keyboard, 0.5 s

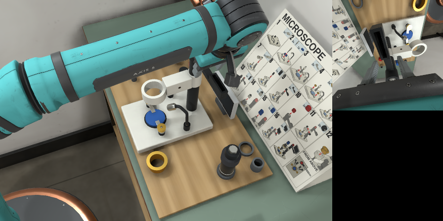R 96 596 542, -14 94 32, -92 0 -40, 50. Camera 864, -1 82 57, 100 1 0

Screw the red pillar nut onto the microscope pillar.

> d32 r34 w75 k4 q20 l8 z7
